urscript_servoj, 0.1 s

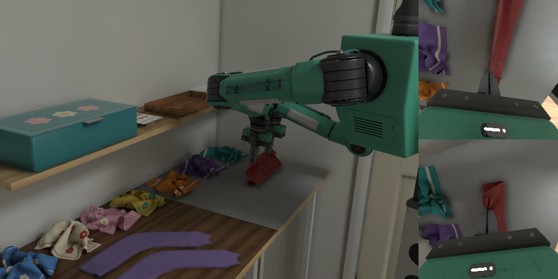R joints 34 10 -23 80 21 -103 -87, 665 -178 92, 9 3 -100, -94 -32 -10, 2. L joints 78 8 -106 76 76 -71 2, 614 -31 95, 10 4 -99, -94 -31 -11, 2. Torso joints 739. Base. Camera -526 1200 689, 72 -63 -30, -65 -76 3
servoj([0.5965, 0.1699, -0.4046, 1.4029, 0.3683, -1.7948, -1.5211]) # right
rq_move(250) # right
servoj([1.3618, 0.1320, -1.8455, 1.3250, 1.3179, -1.2424, 0.0336]) # left
rq_move(250) # left
set_torso([0.739])
set_base([0.000, 0.000, 0.0000])

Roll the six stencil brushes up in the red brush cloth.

servoj([0.5994, 0.1681, -0.4067, 1.3951, 0.3661, -1.7908, -1.5212]) # right
rq_move(255) # right
servoj([1.3601, 0.1305, -1.8452, 1.3181, 1.3184, -1.2422, 0.0287]) # left
